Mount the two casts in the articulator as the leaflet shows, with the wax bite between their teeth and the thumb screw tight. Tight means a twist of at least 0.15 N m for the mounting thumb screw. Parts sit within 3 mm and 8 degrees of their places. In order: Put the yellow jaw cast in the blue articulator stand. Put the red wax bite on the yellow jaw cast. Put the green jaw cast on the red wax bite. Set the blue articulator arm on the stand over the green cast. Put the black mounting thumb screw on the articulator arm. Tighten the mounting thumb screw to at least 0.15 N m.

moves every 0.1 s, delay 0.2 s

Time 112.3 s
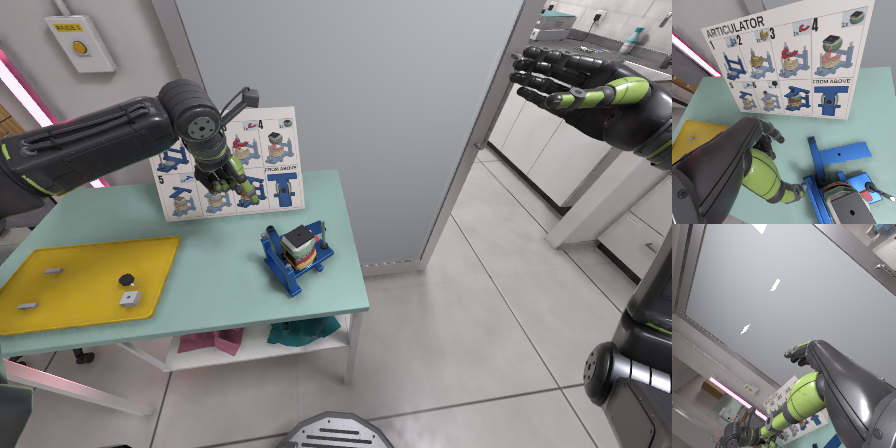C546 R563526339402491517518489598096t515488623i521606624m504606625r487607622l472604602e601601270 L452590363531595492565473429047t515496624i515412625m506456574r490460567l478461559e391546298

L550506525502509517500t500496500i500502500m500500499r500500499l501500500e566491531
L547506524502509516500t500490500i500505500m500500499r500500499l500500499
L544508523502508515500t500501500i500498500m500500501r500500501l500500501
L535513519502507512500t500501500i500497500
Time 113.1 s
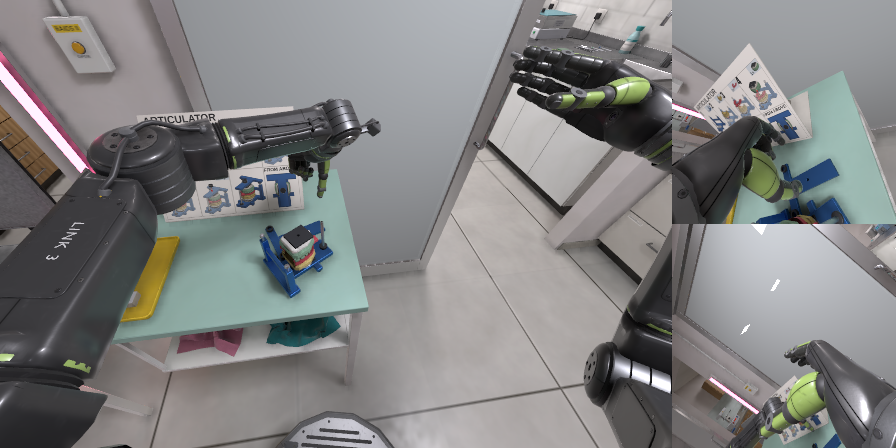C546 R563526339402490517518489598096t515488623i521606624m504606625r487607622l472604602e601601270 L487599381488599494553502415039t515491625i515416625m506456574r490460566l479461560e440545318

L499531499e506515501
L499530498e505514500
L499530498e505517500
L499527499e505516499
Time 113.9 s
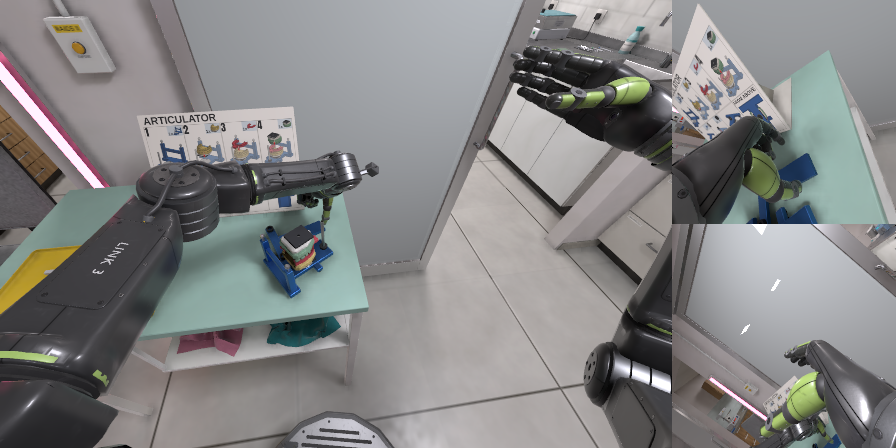C546 R563526339402491517518489598096t515488623i521606624m504606625r487607622l472604602e601601270 L487624382487599495553503415039t515491625i515416625m506456574r490460566l479461560e445558318

hold
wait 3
L498498499
L497498499
hold
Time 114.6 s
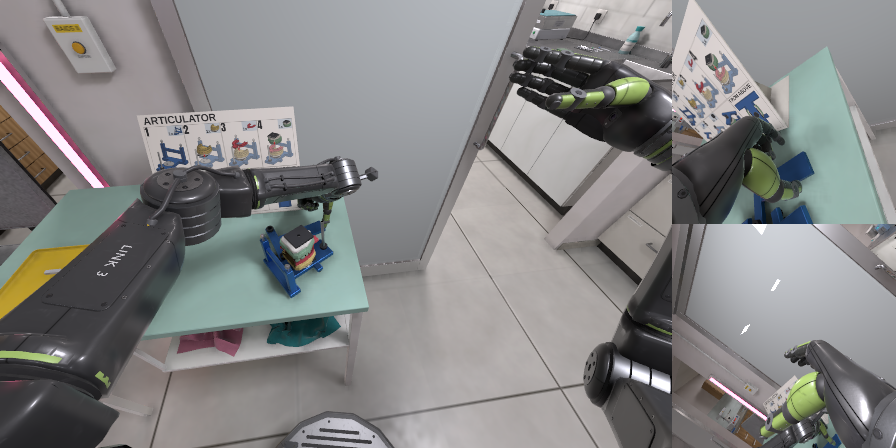C546 R563526339402491517518489598096t515488623i521606624m504606625r487607622l472604602e601601270 L487626382487599495553503415039t515491625i515416625m506456574r490460566l479461560e445560318

hold
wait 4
L501503498500502500500
L502508497499504500500
L502514497499504499500
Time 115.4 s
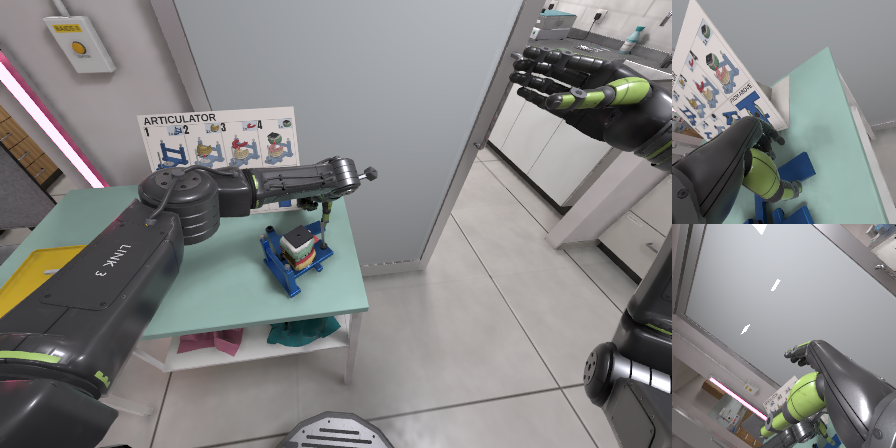C546 R563526339402490517518489598096t515488623i521606624m504606625r487607622l472604602e601601270 L487626382487599495553503415039t515491625i515416625m506456574r490460566l479461560e445560318

L501516498
L500516498500501500500
L500512498500501500500
L499508499
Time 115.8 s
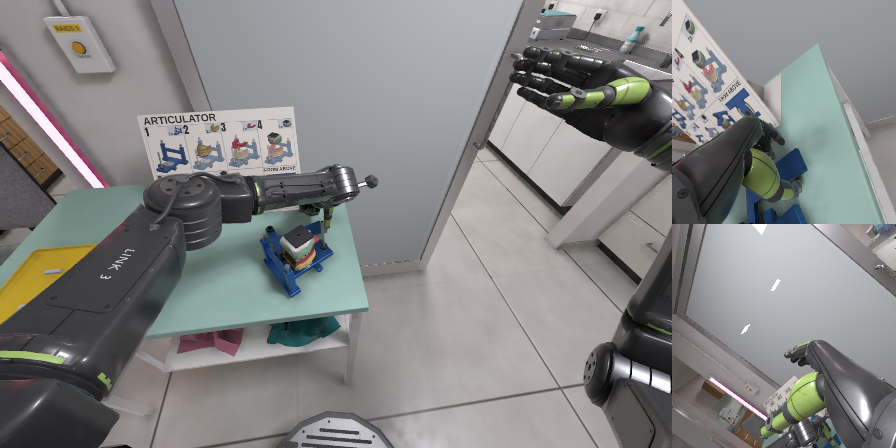C546 R563526339402491517518489598096t515488623i521606624m504606625r487607622l472604602e601601270 L488632382487599494549501413039t515491625i515416625m506456574r490460566l479461560e445563318

L498504499
hold
hold
L499501499
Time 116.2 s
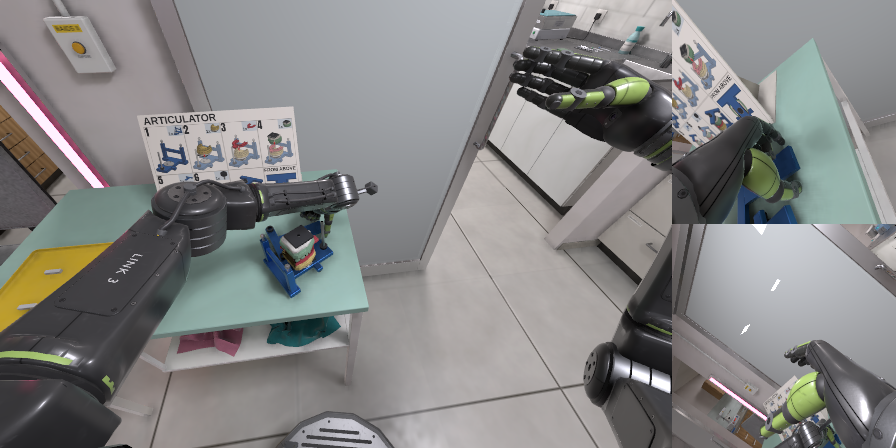C546 R563526339402490517518489598096t515488623i521606624m504606625r487607622l472604602e601601270 L488635382487599494548501412040t515491624i515416625m506456574r490460566l479461560e446566318

hold
Lt500494500i500506500
L499500499t500488500i500512500
L499499499
Lt501490500i500511500
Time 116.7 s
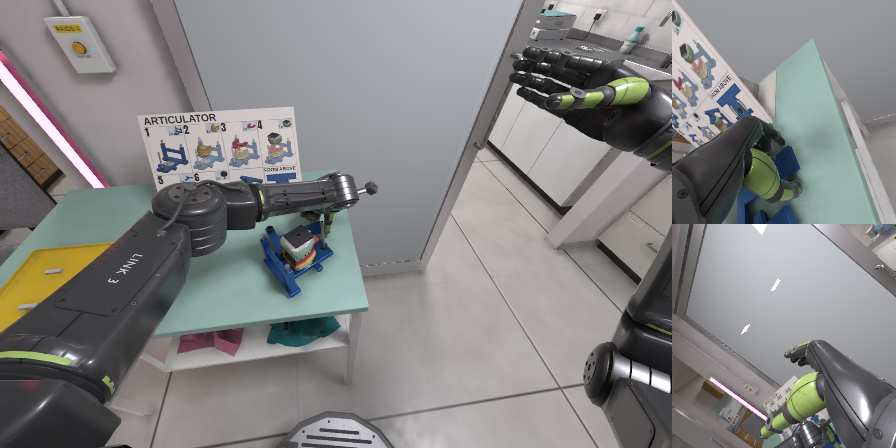C546 R563526339402491517518489598096t515488623i521606624m504606625r487607622l472604602e601601270 L488635382487599494548501413037t514490624i515418625m506456574r490460566l479461560e446566318

L498499498t501492500i500506500
Lt501499499i500504499
Lt501492498i502511497m500500498r500500498l500500498
L499499499t501485496i502518495m500500497r500500497
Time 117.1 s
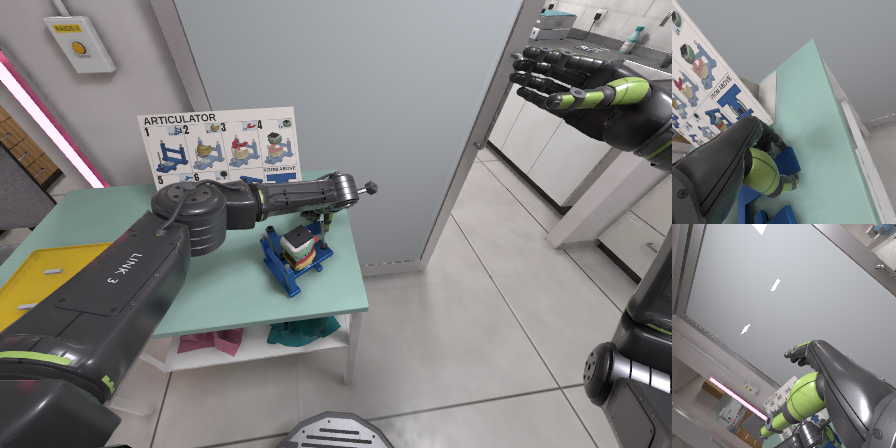C546 R563526339402490517518489598096t515488623i521606624m504606625r487607622l472604602e601601270 L488635382487599494548501412022t515479625i515427626m506456574r490460566l479461560e446566317

Lt501482496i502518495m500500497l501500497
Lt501483497i501516497m500500497r500500497
Lt501490498i501510498m500500497r500500497l501499497
Lt501492499i501508499m500500497r500500497
Lm500500497r500500497l500500498
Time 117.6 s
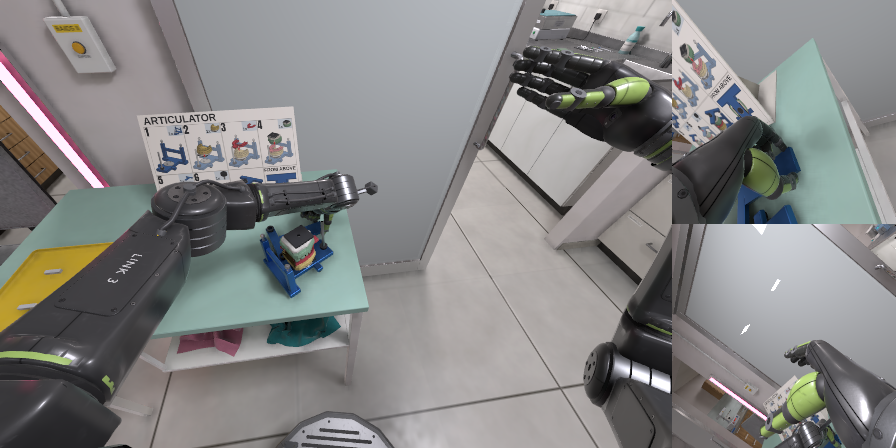C546 R563526339402490517518489598096t515488623i521606624m504606625r487607622l472604602e601601270 L488635382487599494548501412021t515479624i515430625m506456570r490460563l479461557e446566317

Lm500500497r500500497l500500498
Lm500500497l500500498
hold
Lm500499498r499499498l500499498
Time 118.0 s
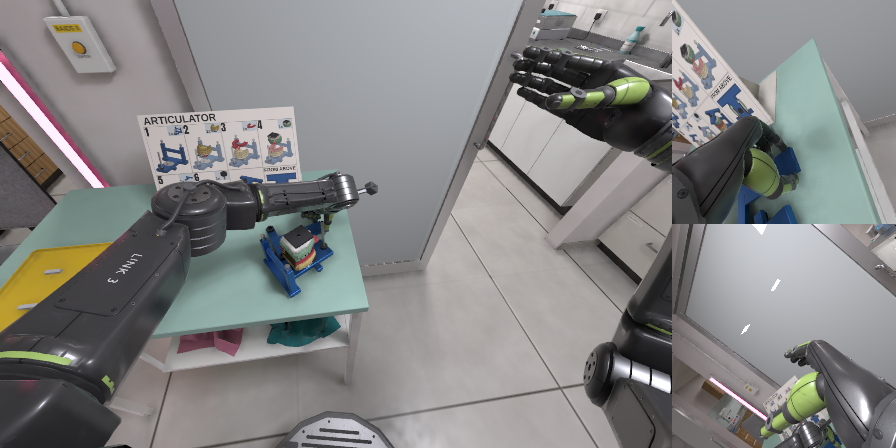C546 R563526339402491517518489598096t515488623i521606624m504606625r487607622l472604602e601601270 L488635382487599494548501412022t515480624i515429625m506456566r491460559l479460554e446566317

hold
hold
Lm500499499r500498499l500499499
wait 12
L499498499500501500500
hold
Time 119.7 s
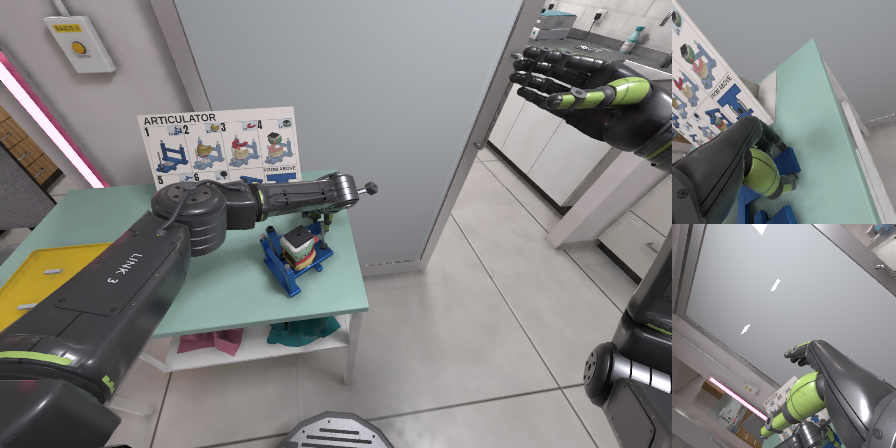C546 R563526339402491517518489598096t515488623i521606624m504606625r487607622l472604602e601601270 L488635382487599494548501412023t515480624i515429625m506455563r490458556l478458551e446566317

L500498499500503500500
L502499498500505500500
L502499498500507500500e498496501
L502498499500507499500
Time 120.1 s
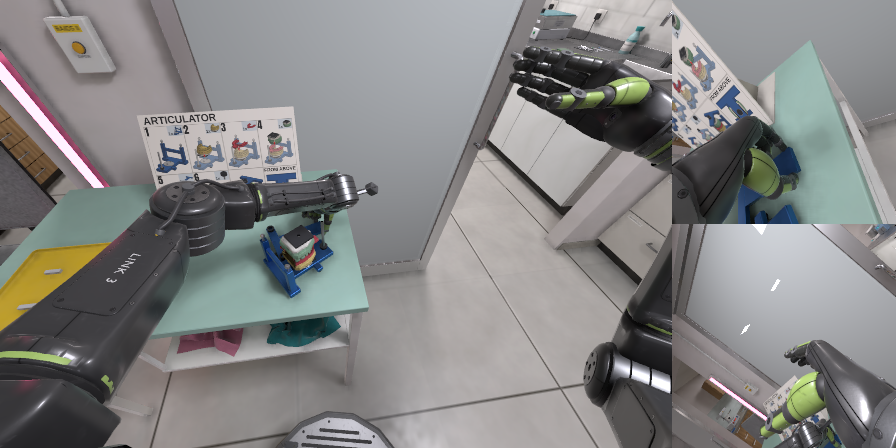C546 R563526339402491517518489598096t515488623i521606624m504606625r487607622l472604602e601601270 L489635382487599495545501411023t515480624i515429625m506455563r490458556l478458551e445565317

L502498499500507499500
L503498498500508500500t499489498i502511498r500499500
L503499498500508500500t498491498i501509498
L502499499500508500500t498490498i501510498
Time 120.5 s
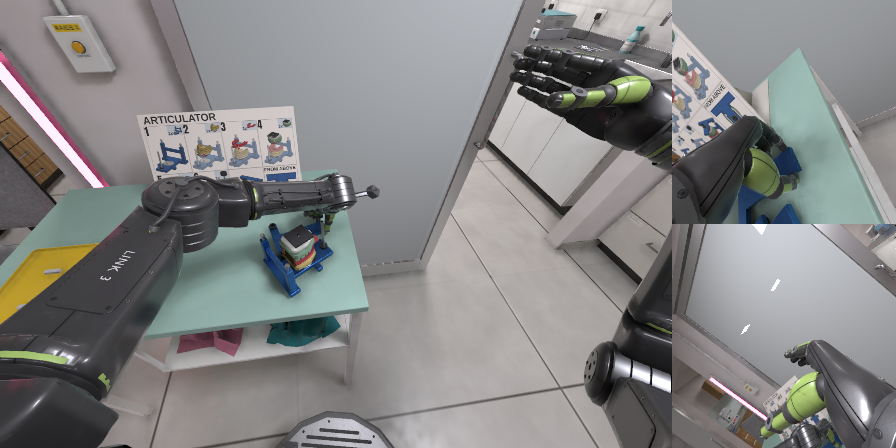C546 R563526339402491517518489598096t515488623i521606624m504606625r487607622l472604602e601601270 L490635381487599496536501407023t516480624i515429625m506455563r490458556l478458551e443564318

L502499499500508500500t499488498i502512498
L502498498501507499500t499486497i502513497
L501498498501507499500t499484497i502515496
L501498498500507500500t500482496i502517495
